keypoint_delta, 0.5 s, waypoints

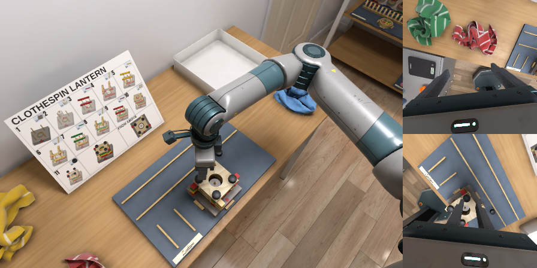R 21 749 375, 0 100 -1, -5 1 100, 36. L -271 595 -49, 0 100 0, 37 0 93, 128. Base. Camera 898, 2 83 56, 100 -3 0

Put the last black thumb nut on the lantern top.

R529500558549500532453500469 L500500501501500499501499499 B500500500
